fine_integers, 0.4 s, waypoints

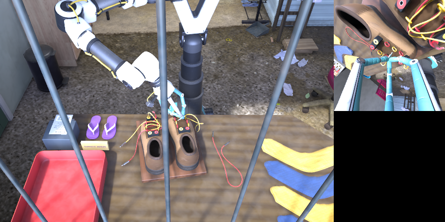R 476 -145 935, 7 44 -90, -97 -17 -16, 1, tips 0 -9 198, 3 3 199, -6 4 198. Base. Camera 1298 -304 1835, -69 8 -72, 14 99 -2
47563,-14509,93538,-21154,17223,3183,121,0,-922,19821,347,331,19859,-599,363,19831,0,0,0

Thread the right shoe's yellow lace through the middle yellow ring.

47631,-14519,92567,-21481,17409,2656,0,0,-424,19662,-278,-139,19568,-119,56,19541,-12,-3,0
